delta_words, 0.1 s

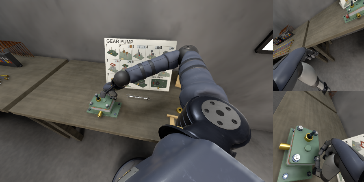R -157 472 373, 0 100 0, -80 0 60, 9, tips 17 30 107, 18 64 108, 6 44 74, -10 40 66, -22 39 60. L -530 324 -85, 0 100 0, 21 0 -98, 96, tips 15 12 123, 21 -106 124, 4 -106 125, -13 -107 122, -28 -104 102. Base. Head -42 48. Camera 1418, 0 74 67, 100 0 0

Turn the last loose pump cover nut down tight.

R right 0 tipnear 1 tipright 1 close 7t500505500i500495500m500500500r500500500l500500500 B500500500
